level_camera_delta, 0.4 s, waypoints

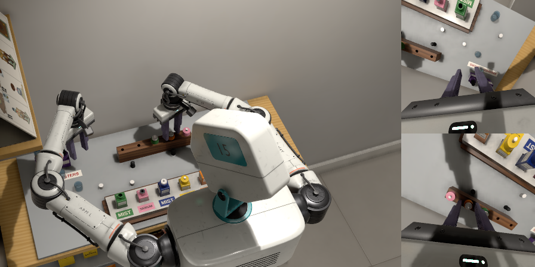R 3 1635 1214, 0 100 0, -76 0 -65, 40. L -301 1569 1075, 0 100 0, -64 0 -77, 41. Base. Camera 1728, 5 80 60, 100 -7 0

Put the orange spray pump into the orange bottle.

R500511500500500500476 L500500500 B500500500
